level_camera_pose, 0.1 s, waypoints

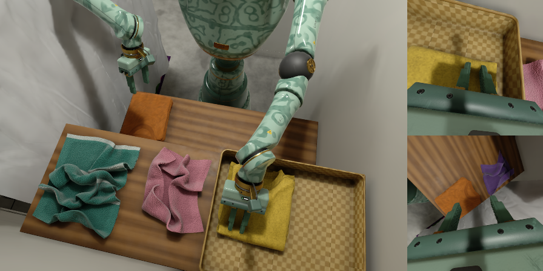R -247 821 524, -3 93 -38, -49 -35 -80, 61. L 67 763 46, -18 69 -70, -97 0 25, 20. Base. Camera 1202, -2 93 37, 100 3 0
R438705381497593462451465420061 L517691261482569430403500525020 B500500500

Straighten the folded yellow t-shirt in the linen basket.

R438705381497593462451466420061 L517686261482569430403500525020 B500499499
